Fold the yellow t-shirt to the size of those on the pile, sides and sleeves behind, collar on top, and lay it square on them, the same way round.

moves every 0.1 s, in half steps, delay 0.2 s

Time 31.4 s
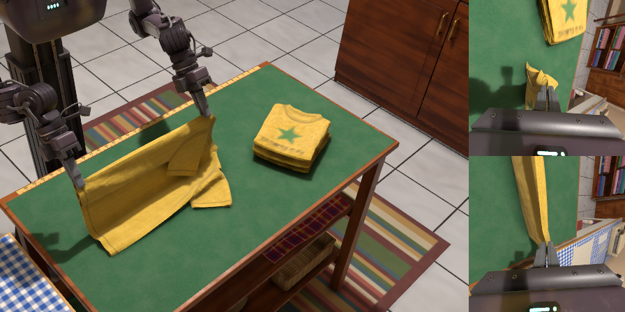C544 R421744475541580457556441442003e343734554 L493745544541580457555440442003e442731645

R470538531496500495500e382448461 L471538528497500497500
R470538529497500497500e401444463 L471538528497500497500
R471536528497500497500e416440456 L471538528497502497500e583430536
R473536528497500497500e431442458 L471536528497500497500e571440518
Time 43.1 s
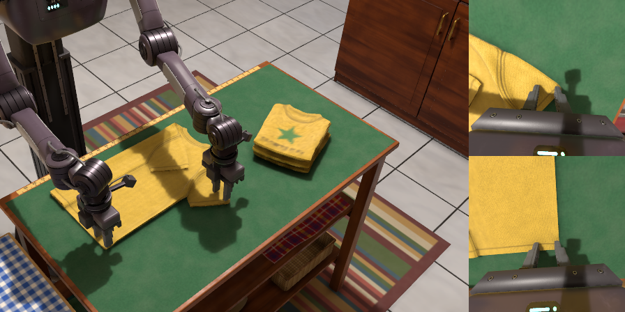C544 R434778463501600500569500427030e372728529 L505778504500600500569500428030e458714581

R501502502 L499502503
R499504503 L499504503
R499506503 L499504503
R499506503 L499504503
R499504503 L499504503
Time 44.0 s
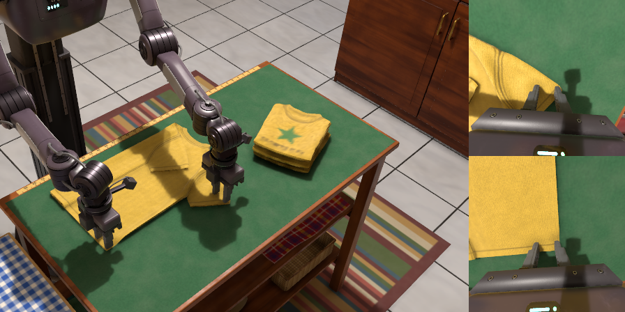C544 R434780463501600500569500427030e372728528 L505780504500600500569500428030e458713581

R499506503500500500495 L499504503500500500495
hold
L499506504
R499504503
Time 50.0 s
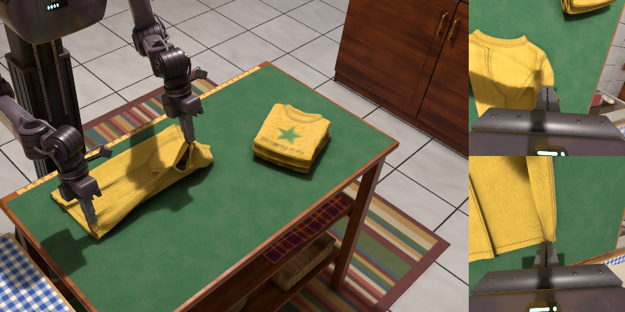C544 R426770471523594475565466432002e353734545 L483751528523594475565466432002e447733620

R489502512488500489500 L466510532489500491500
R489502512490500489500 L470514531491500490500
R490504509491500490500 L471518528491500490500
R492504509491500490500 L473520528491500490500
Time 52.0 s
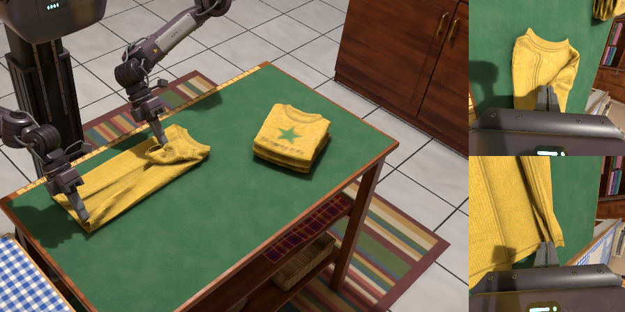C544 R420775477546575452552434446002e314724541 L464774548546575452551433446001e494702629

L499498503
hold
R497498503
R496498506
R492496507 L497496503
R489496512 L495494504
R487496513 L495494504
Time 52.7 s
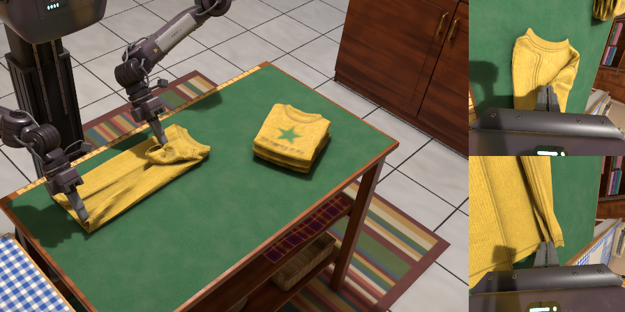C544 R420775477546575452552434446002e313724542 L464774548546575452551433446001e494702629

R487496513
R489494512 L497496503
R492494509 L497496503
R494498506 L497496503
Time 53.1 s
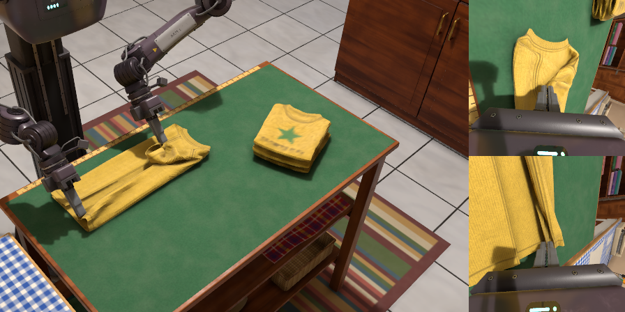C544 R418774480546575452552434446002e310722543 L463773548546575452551433446001e495702628

hold
hold
hold
R499498503500500500524 L499500503500500500524
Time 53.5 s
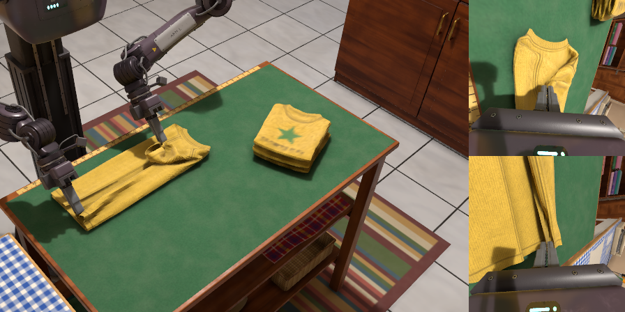C544 R417774481546575452552434446002e309722543 L463773548546575452551433446001e495701627

R500498500
R500498500 L499500503
hold
hold
hold
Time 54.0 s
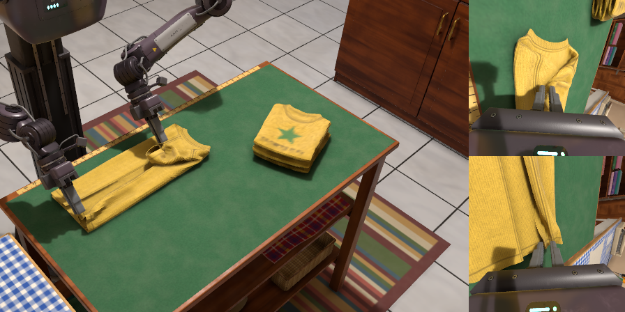C544 R417774481546575452552434446021e309722543 L463773548546575452551434446015e495701628

hold
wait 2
R496494506 L494494506
R490490509 L489490510
R485488513 L484488514
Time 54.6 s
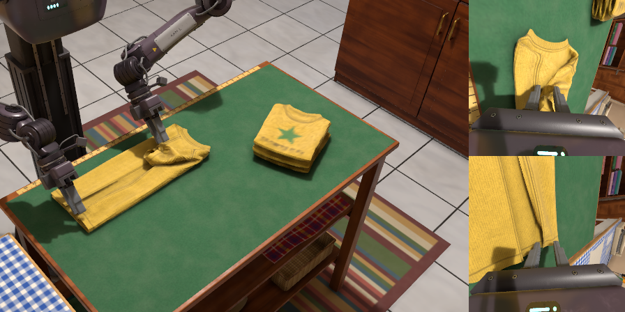C544 R417774481546575452552434446026e309722543 L463773548546575452551434446025e495701628

R482486516 L482486516
R481484519 L479482520e513460411
R480482521 L477482520e511442393
R482484516 L481484513e514438434
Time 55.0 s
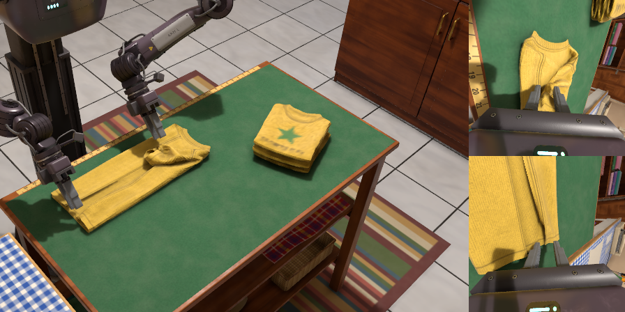C544 R414771484546575452552434446026e306719544 L460771551545575451551433446025e497698619

R487488513 L485488511e522442491
R489490512 L489490518e523454518
R490490514 L492490520e515472520
R490490514 L490490516e509486514
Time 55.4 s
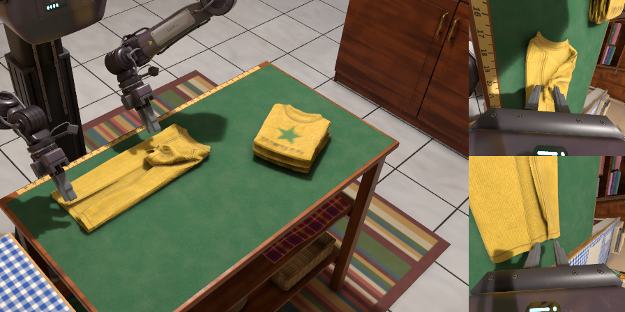C544 R411768487546575452552434446026e302716546 L457767554546574452551433446025e500684603

R485486518 L483486518e504488507
R475478525 L473478528e504484499
R476480523 L476480523e501490496
R489490512 L489492512e501500502
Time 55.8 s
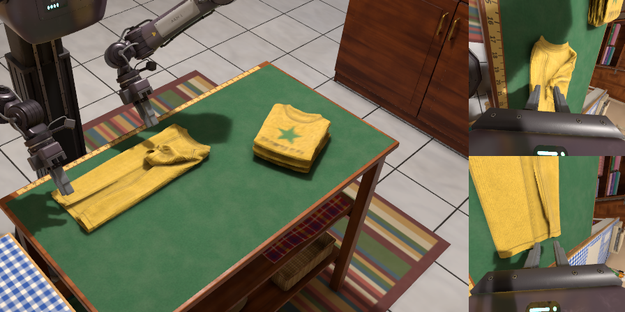C544 R408766490546575452552434446026e299713547 L454765558546575452551433446025e502679604

hold
hold
hold
hold
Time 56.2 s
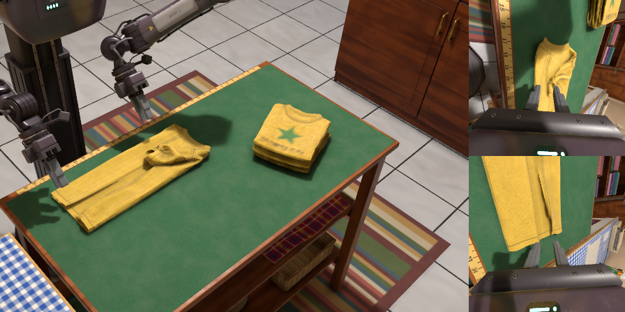C544 R405763493546575452552434446026e295710548 L452763560546575452551433446025e502677603

hold
R496500501
hold
hold
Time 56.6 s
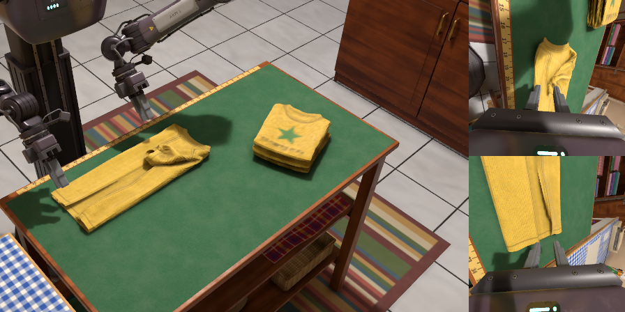C544 R405764493546575452552434446026e296710548 L452763560546575452551434446025e502677603

L498498501
L496498493504500505500
L500498487509500510504
L506498487509500510500
L504496486508500510500
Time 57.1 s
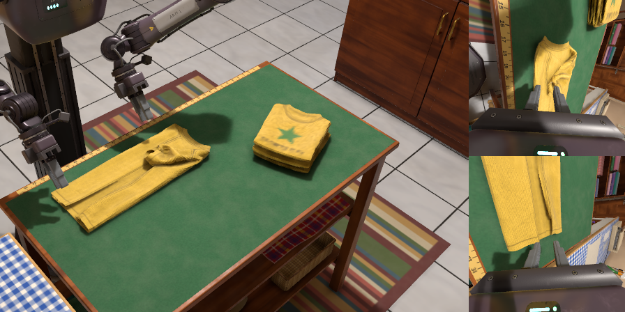C544 R405764493546575452552434446026e295710548 L451762559544576453552435445025e502680607

L503494484508500510506
R498500501 L506496485509500510500
L507496483509502508500e433578566
L508496485509500508500e430570544
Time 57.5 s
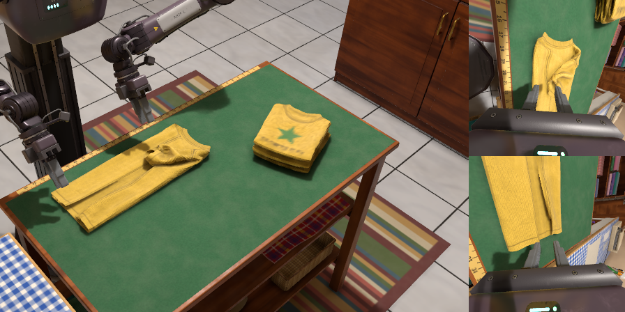C544 R405764493546575452552434446026e295710548 L452762556538583459557444440031e498696633

L506496481512500511500e413576531
L507496477515500514505e399582512
L508494474516500516500e404572490
L508494474516500516500
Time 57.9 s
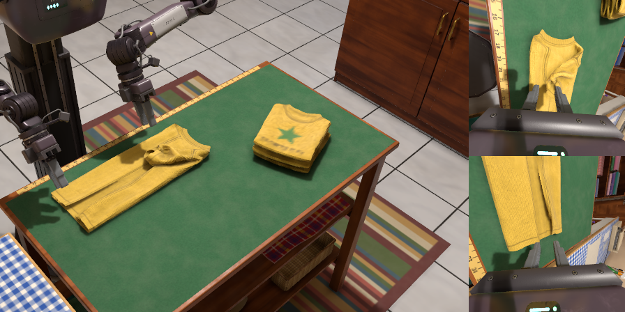C544 R405764493546575452552434446026e295710548 L454761552532589467561454435031e481714645

L509494476516498516500
L508494479515500514503
L506492481513500513500
L503494484510500511500
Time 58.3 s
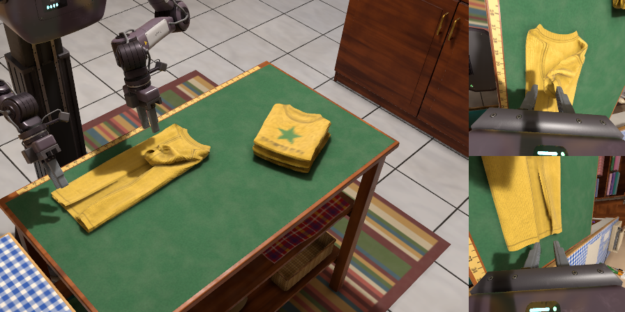C544 R405764493546575452552434446026e295710548 L455760547520596479566471431036e462727641

L501496491506500506500
hold
L501498502
hold
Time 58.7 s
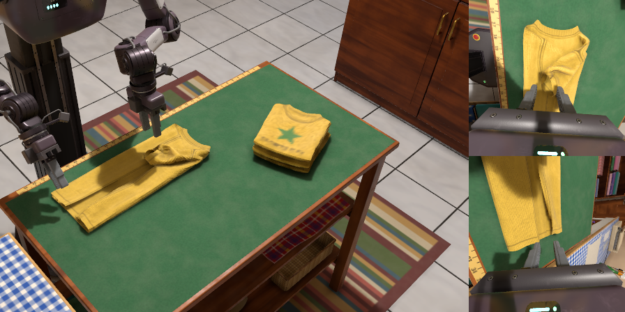C544 R405764493546575452552434446026e295710548 L456759543512598488568483429039e457730633

L500498500500500500510
L502502499501504502500
L504508501501508504500
L506514504504512505500
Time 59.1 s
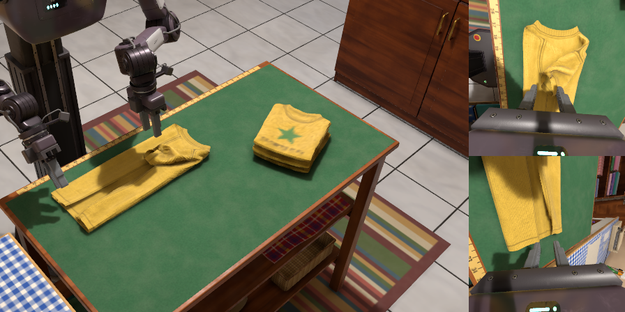C544 R405764493546575452552434446026e295710548 L457759543512599488567483428039e457730632

L509518503506516504500
L509522503506518506500
L509524503506516506500
L508524504505514503500
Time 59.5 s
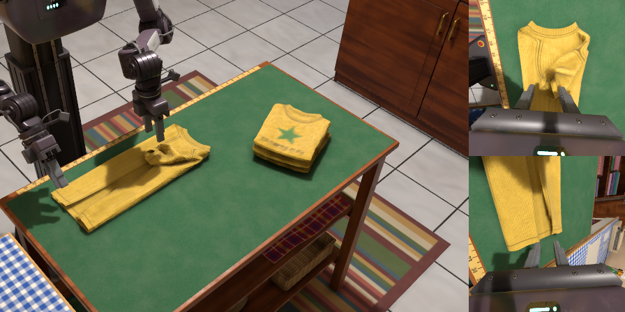C544 R405764493546575452552434446026e295710548 L458763543507599490560488421049e452732632

L505524503504512501500
L503526501503510501500
L503526501503508501500
L501524504503506501500
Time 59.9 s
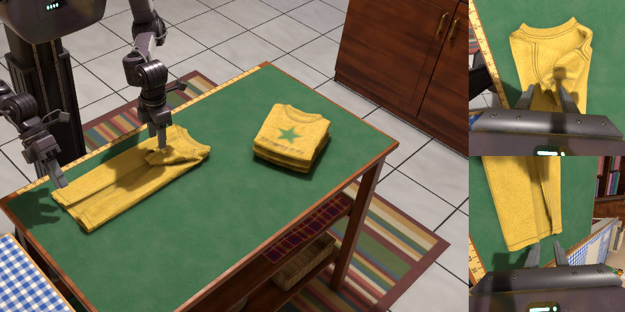C544 R405764493546575452552434446026e295710548 L460769543503600494552493415049e446733631

L501522502
L501520502500502500500
L499516503500502500493
L499508503
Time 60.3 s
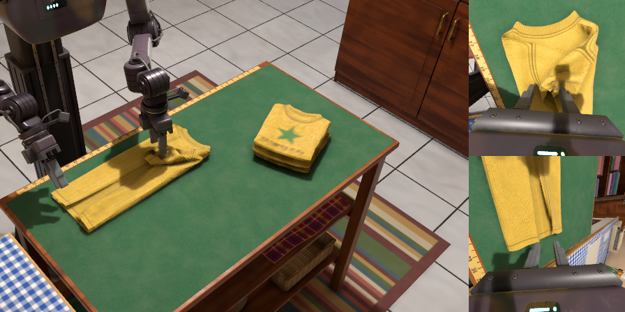C544 R405764493546575452552434446026e295710548 L460774543502600495549495413049e443734630

L499502503500500500487
L499500504
L499498504500500500481
L499498504
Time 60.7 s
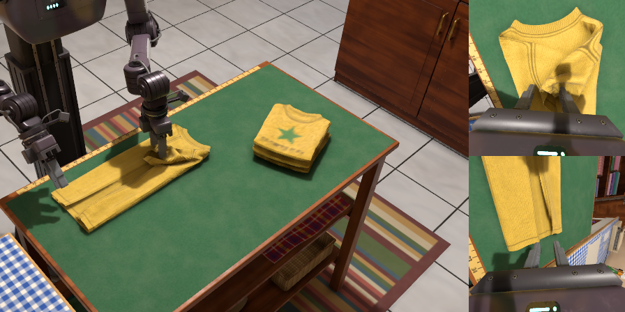C544 R405764493546575452552434446026e295710548 L460776543502600496548495412046e441734630

L497500505498500501494
L497500505
L497498505500500500494
hold
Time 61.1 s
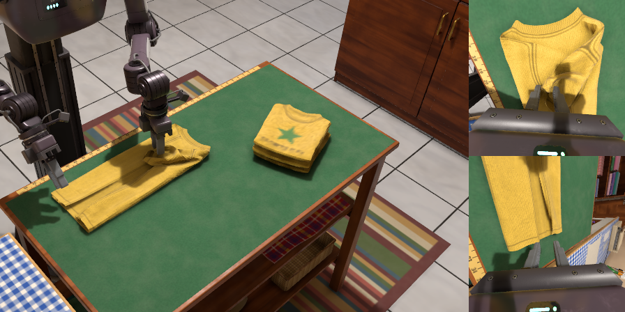C544 R405764493546575452552434446026e295710548 L460776543502600495548495412025e441734631

L499498504500500500494
L497500505
L497500505500500500496
hold
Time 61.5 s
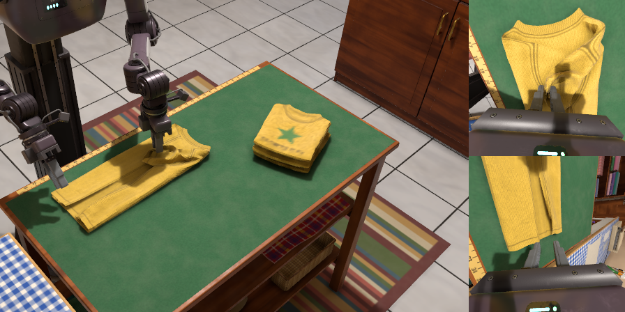C544 R405764493546575452552434446026e295710548 L459776544502600495548495412013e441734632

L499498504500500500495
hold
L497500505
hold
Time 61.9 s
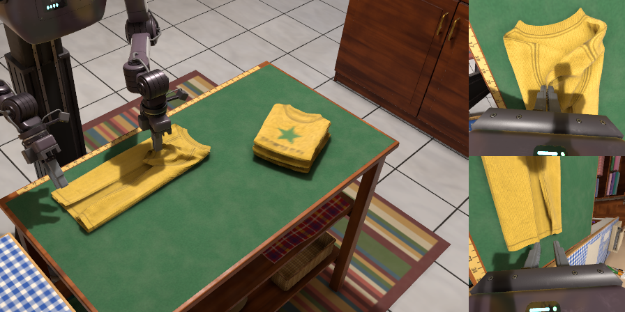C544 R405764493546575452552434446026e295710548 L459776544502600495548495412003e441734632

hold
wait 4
L499496503495500497500
L499494504492502494500
L500494506489504493500
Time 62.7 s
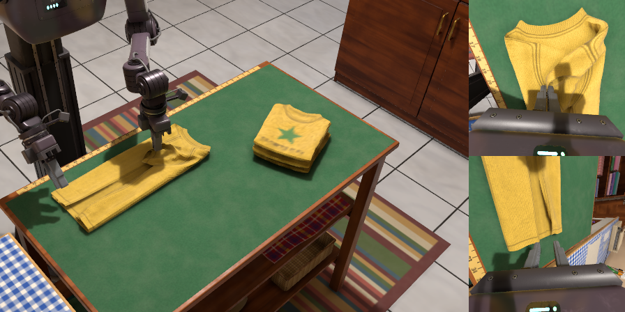C544 R405764493546575452552434446026e295710548 L459776545502600496548495412003e441734633

L498494507487504494500
L498494507485504492500
L498494507482506491500
L497494509480508490500
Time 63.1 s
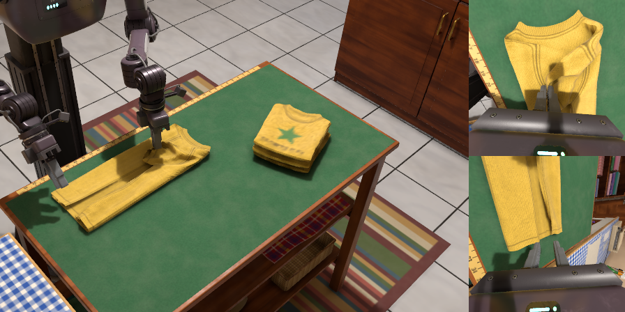C544 R405764493546575452552434446026e295710548 L459775545506599488546486412003e439733638

L497492509479506488500
L496494508477506489500
L499496509475508489500e394480529
L497496509475508489500e369468518
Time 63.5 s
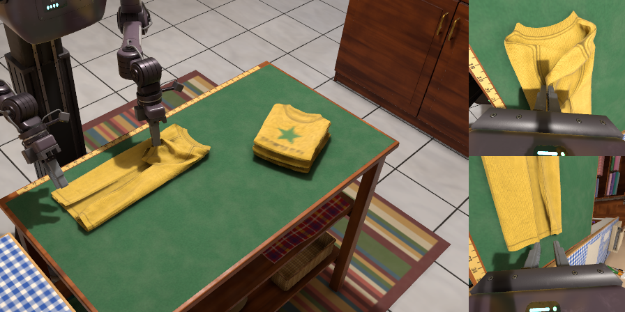C544 R405764493546575452552434446026e295710548 L458774547512596473540470413003e432732647

L497496509475508489500e373456511
L499496511477508489500e390450505
L499498511478508490500
L499500509480506492500
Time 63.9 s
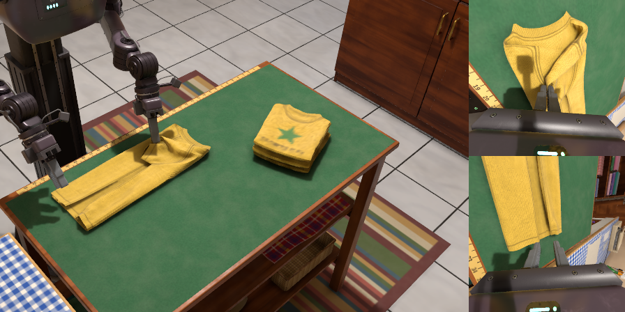C544 R405764493546575452552434446026e295710548 L458773549517588455532452418003e406725652

L498498507484506495500
hold
hold
hold
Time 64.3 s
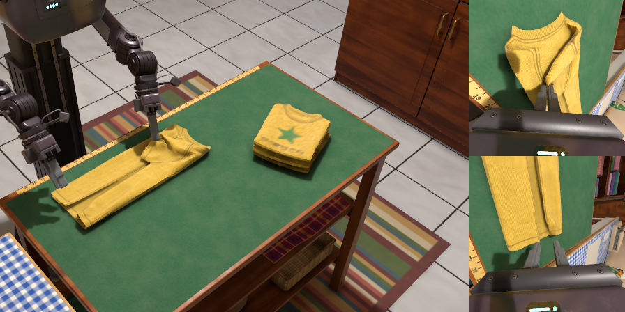C544 R405764493546575452552434446026e295710548 L458773550519579442524439424003e393717653

hold
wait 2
L501502502
hold
hold
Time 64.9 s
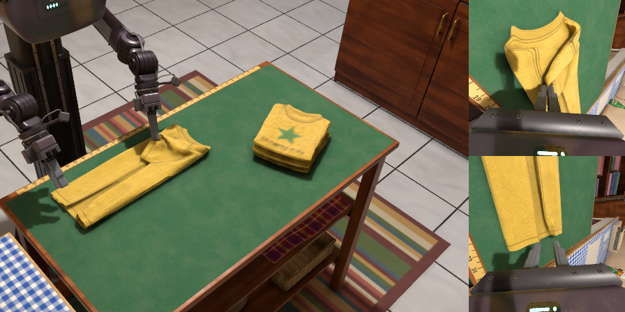C544 R405764493546575452552434446026e295710548 L458773550519579441524439425003e393717653

hold
L502498499
L503498497497498499500
L503500495
L504500494500498500500e511508503
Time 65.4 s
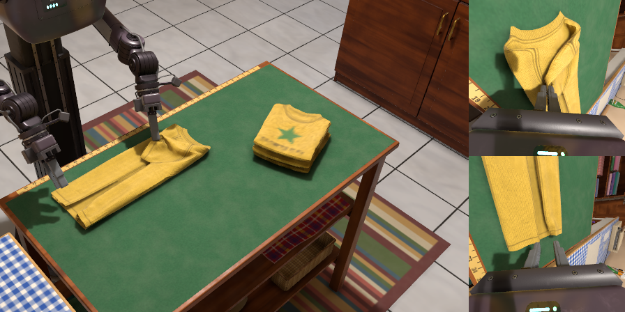C544 R405764493546575452552434446026e295710548 L458773550519579441524438425003e393717653

L506498494500496500500e521512506
L504498494e519510506
L503500497500498500500e513506502
L503500497
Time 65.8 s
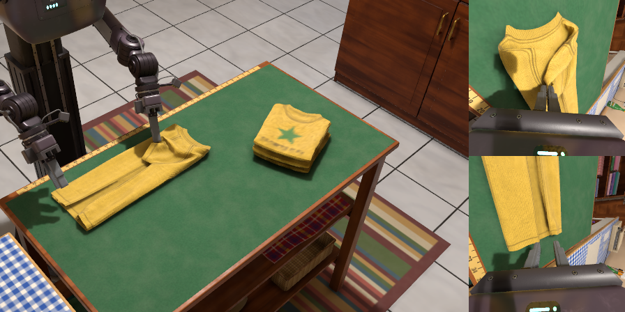C544 R405764493546575452552434446026e295710548 L459773548520578441526438426003e395719653

hold
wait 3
L501498502500500500519
hold
hold
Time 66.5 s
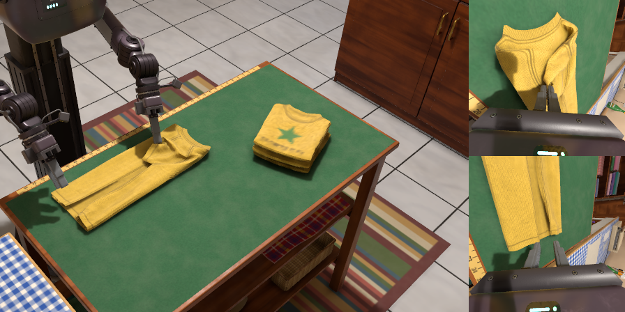C544 R405764493546575452552434446026e295710548 L459773547521579442526438426003e397720653

hold
hold
hold
hold
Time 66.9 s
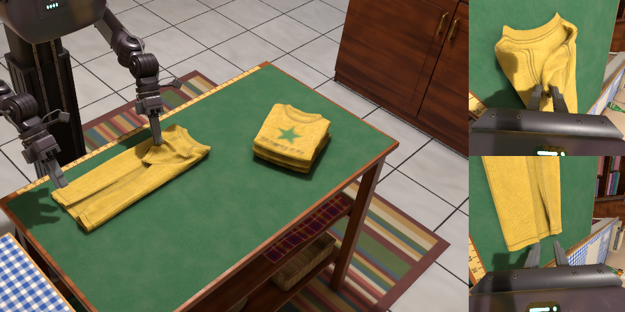C544 R405764493546575452552434446026e295710548 L460773547521579442526438426022e397720653

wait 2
Le523506518
Le550510536
Le564510540
Le567510537
Le568508534
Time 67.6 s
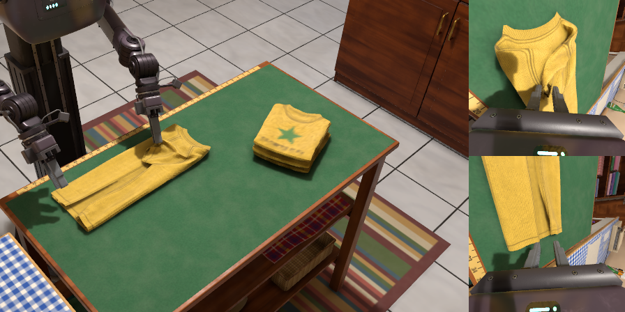C544 R405764493546575452552434446026e295710548 L459773547521579442526438426022e403721657

Le569504530
Le570500527
Le571498523
L499498504500500500503e561496520
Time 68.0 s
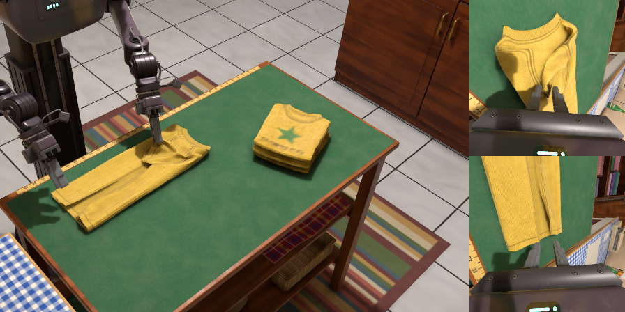C544 R405764493546575452552434446026e295710548 L460773547521579442526438426022e418723664

L497494509e542492518
L492490515501498502500e522490516
L489484518503496501500
L489480518503496501500
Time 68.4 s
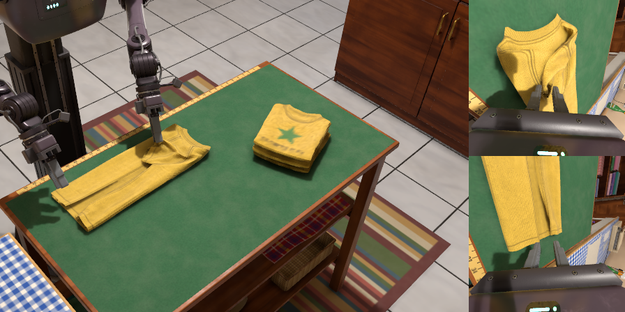C544 R405764493546575452552434446026e295710548 L460772548521579442526438426022e431722669

L490478516505496503500
L492476513508492504500
L492472509509488503500
L492472507512486504500
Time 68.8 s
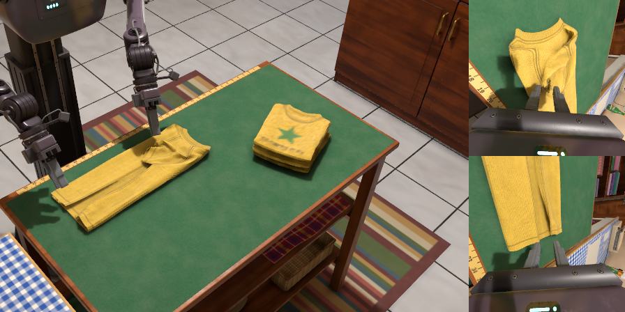C544 R405764493546575452552434446026e295710548 L457769552521581445530441425025e432720671

L493472504513486506500
L492476503513486508500
L494478502513486508500
L499484503510488505500
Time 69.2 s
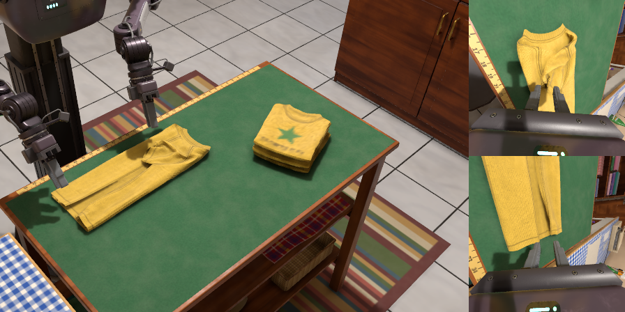C544 R405764493546575452552434446026e295710548 L456762553523586454539448424025e442722666

L501492504505494503500
L499498503503498501500
hold
hold
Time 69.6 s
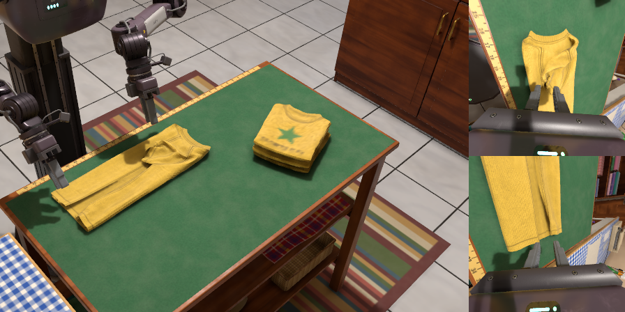C544 R405764493546575452552434446026e295710548 L456759553523590462547456424025e460722657

R501498502 L501498502
R501488502e502490499 L501488502e499490496
R501472502e502474499 L498472501e499474496
R498458501e500462500 L498460501e501462497
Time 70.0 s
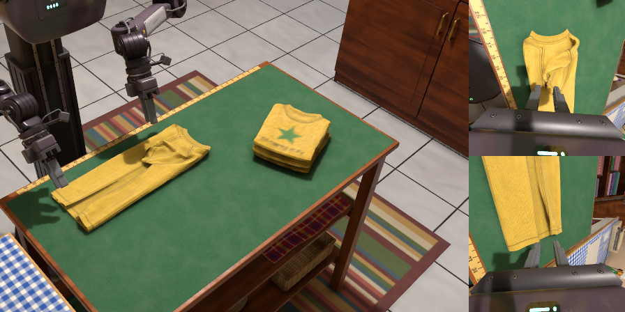C544 R405764493546575452552434446026e295710548 L455759553523590463547456424025e461722657

R498450501e499458498 L499450503e511456496
R499448503e499458498 L499446503e513454496
R499456503e500460500 L499456503e504458499
R499462503e500462500 L498462501e496462501
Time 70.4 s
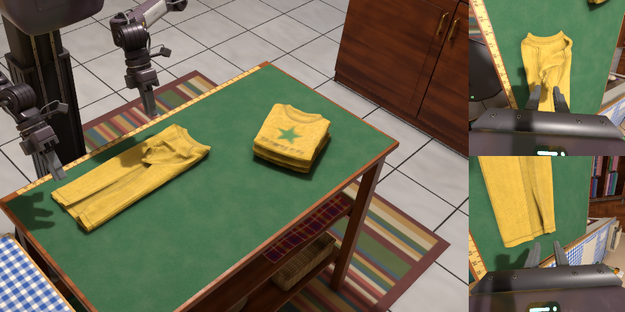C544 R405755493546575452552434446026e295703548 L455751553523590463547456424025e462714656

R498460501e500462500 L498460501e497462499
R498458501e500460500 L499458503e499460498
R499460503e502460499 L499460503e498460501
R499462503e502462499 L498462501e496462501
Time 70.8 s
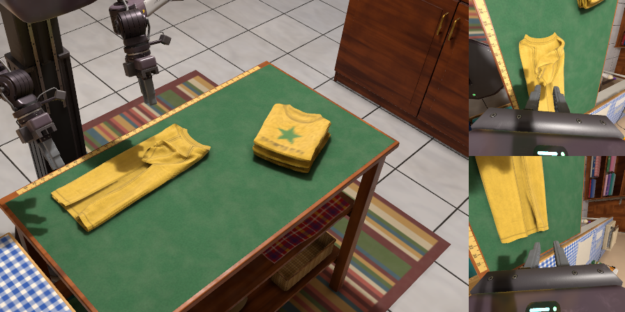C544 R405746493546575452552434446026e295694548 L455741553523590463547456424025e463705656

R501466502e502464499 L499466503e490464501
R501478502e504468501 L499476503e480472504
hold
hold
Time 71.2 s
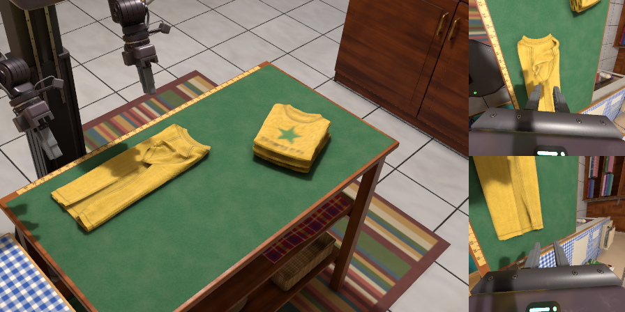C544 R405737493546575452552434446026e295685548 L455733553523590463547456424025e462697656

hold
hold
R498496501
B500500498
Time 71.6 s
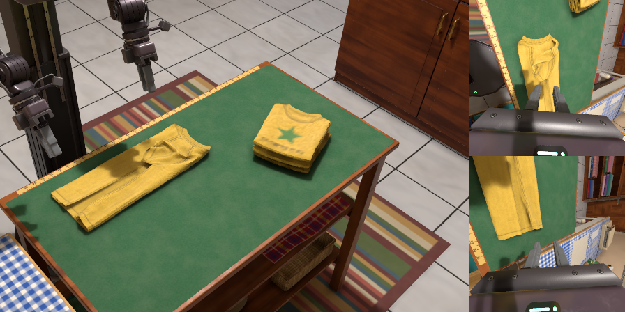C544 R405737493546575452552434446026e296683548 L455732553523590463547456424025e460695657

B499501492
B499504480
B498506467
B498508456
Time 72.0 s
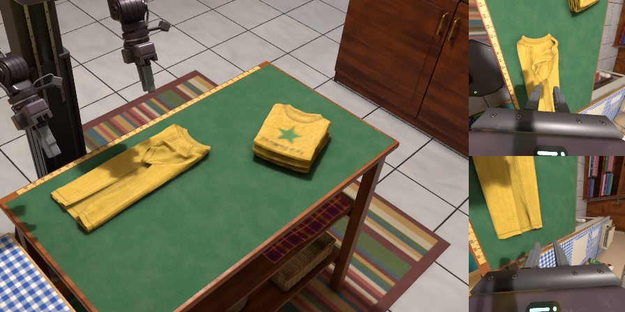C544 R404736493545575452551434445026e295683549 L455732553523590463547456423025e462695656

B497510447
B497512438
B496514431
B496514427
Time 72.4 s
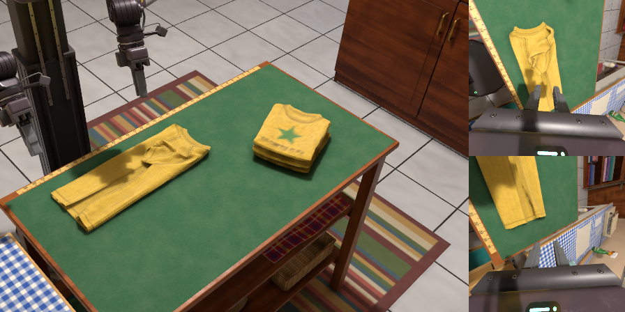C544 R392736493539575446544434439026e291682563 L450732546518590460536456418025e470694648

B496514426
B496513427
B496512429
B497511433
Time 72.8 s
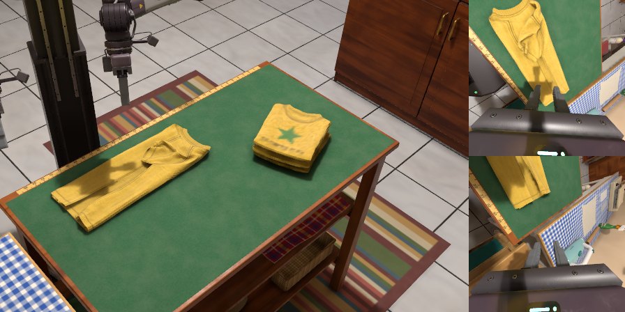C544 R371736499526575439529434431026e288682589 L439731538508590457517456412025e483693634

R503502501 B498511439
B498510447
B497508457
B498505468
